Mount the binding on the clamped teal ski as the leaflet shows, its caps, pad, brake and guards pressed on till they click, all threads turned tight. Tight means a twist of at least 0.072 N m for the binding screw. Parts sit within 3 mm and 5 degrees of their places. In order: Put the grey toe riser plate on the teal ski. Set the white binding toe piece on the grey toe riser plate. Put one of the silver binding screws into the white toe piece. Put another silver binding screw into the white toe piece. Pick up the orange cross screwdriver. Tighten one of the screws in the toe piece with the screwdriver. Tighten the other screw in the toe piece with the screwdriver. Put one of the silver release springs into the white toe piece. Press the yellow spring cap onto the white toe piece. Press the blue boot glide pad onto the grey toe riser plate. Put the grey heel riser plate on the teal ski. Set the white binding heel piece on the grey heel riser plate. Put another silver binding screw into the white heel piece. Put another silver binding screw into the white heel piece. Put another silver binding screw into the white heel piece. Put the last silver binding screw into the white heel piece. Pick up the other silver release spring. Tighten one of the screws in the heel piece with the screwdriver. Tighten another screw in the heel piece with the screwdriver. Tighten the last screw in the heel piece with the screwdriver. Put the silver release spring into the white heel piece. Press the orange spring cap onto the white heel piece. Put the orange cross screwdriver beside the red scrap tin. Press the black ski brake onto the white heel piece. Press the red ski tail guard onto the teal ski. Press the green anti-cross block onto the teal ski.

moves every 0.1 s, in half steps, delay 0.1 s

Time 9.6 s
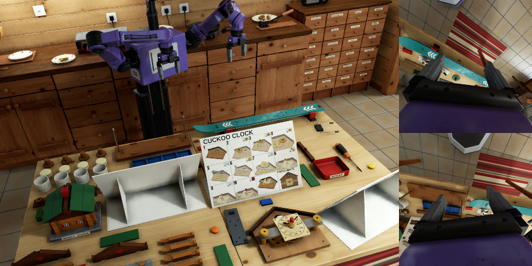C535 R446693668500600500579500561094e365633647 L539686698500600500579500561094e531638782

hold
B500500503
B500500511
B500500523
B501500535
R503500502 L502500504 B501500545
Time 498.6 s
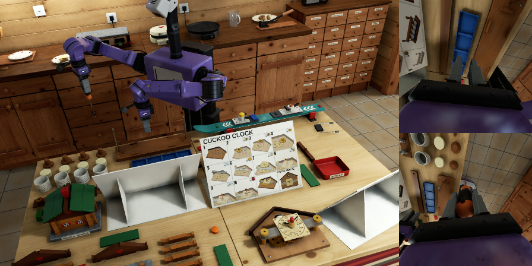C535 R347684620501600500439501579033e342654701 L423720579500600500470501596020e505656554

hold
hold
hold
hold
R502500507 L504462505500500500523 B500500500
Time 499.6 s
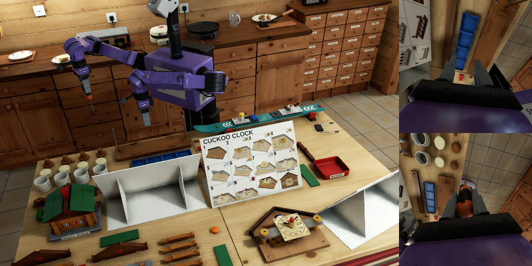C535 R348684619500600500439500579033e342654701 L424706577500600500466500594043e507649558

L564448413505410494500e552482514
L573474400506402492500e556494509
L576490392508398493500e554504505
L576498392508398493500
L576502392508398496500
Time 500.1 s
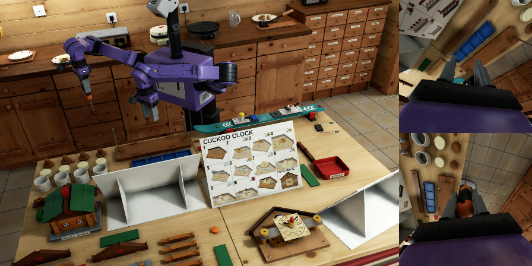C535 R348684619500600500439500579033e342654701 L435694560503600505419499558043e520644561

L575502394508398496500
L576502392510398497500
L575502391508398499500
L575502391507398500500e521518498
L573502390507398500500
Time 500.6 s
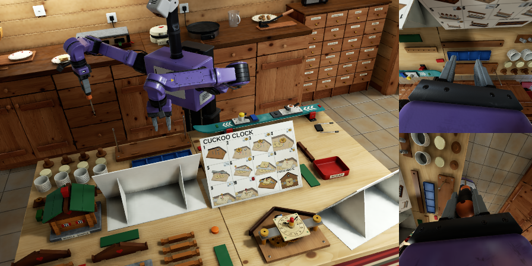C535 R348684619500600500439500579033e342654701 L450694538498599513401499489043e532646564

L573504390508398503500
L572502389506398505500
L572502389505398506500
L573502387505398506500
L574502388502400507500
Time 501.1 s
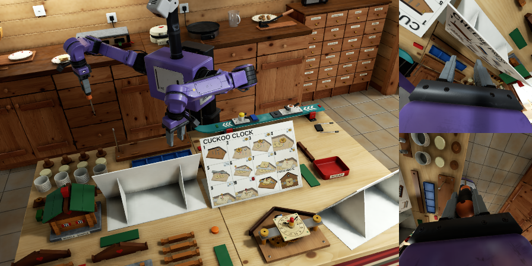C535 R348684619500600500439500579033e342654701 L464694515485598513434500425043e538650565

L573502387502400507500e482506487
L574500385501398508500e478508483
L574502385498398509500
L575506384498398509500
L576512387497398508500
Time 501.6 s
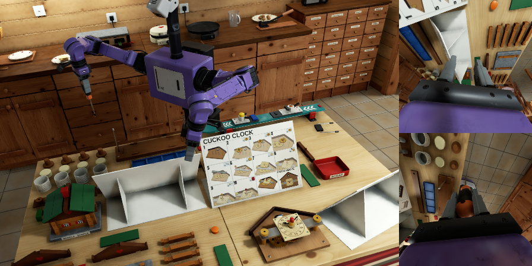C535 R348684619500600500439500579033e342654701 L479693491474596501501501400043e539651564

L571532393494398508500
L563558407492400507500
L548590433492412504500
L533616460492430504500
L518634483495456504500e494534481
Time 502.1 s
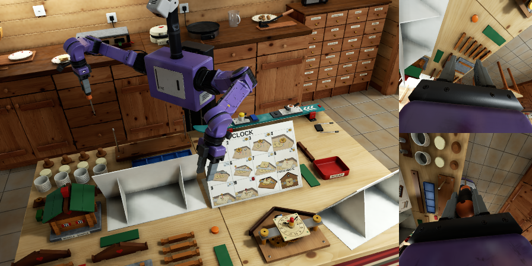C535 R348684619500600500439500579033e342654701 L492701469476595479566501425043e536653562

L508642496496478502500e492544477
L502646504
L501648506
L502646507
L502644507
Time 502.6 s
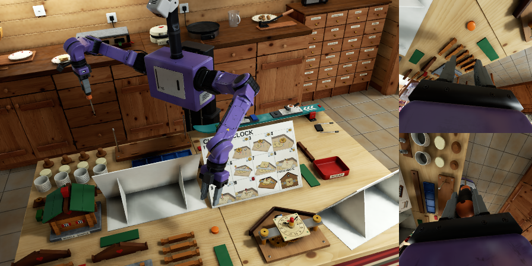C535 R348684619500600500439500579033e342654701 L494730466479594473580500440043e538660560

L502630507
L502610507
L502572507
hold
hold
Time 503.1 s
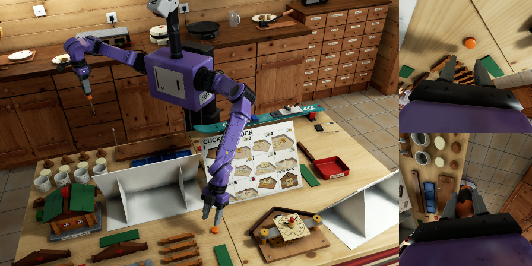C535 R348684619500600500439500579033e342654701 L495755466479594473579500439043e534668556

hold
L501500506
hold
L506514505
L519534504
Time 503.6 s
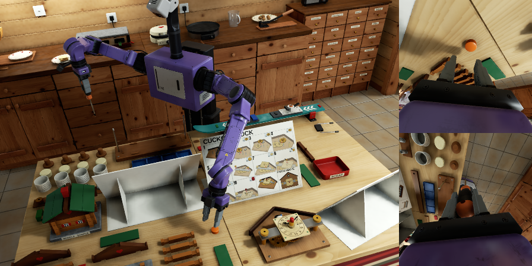C535 R348684619500600500439500579033e342654701 L494756466479594473579500439043e534669555

L524552505
L519556504
L511550506
L504538505
L504526505
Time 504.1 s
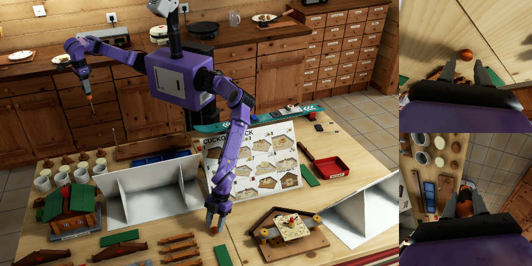C535 R348684619500600500439500579033e342654701 L497765466479594473579500439043e533673554

hold
hold
hold
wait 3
L504496508
L507496510
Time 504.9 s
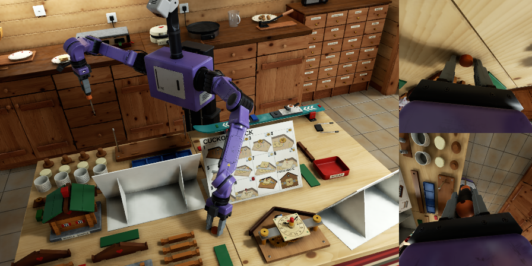C535 R348684619500600500439500579033e342654701 L497769466479594473579500439043e532675554

hold
hold
hold
hold
L502498504501500498460
L502498504501500498460
